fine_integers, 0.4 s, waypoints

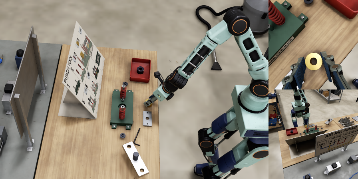R 535 -43 939, 35 -25 -90, -59 -81 0, 38. Base. Camera 739 1086 2410, -6 -63 -77, -100 0 8
53500,-4322,93911,28002,-9090,6311,3843,0,0,0

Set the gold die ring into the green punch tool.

54101,-4156,95882,27947,-9344,6224,82,-2,0,0
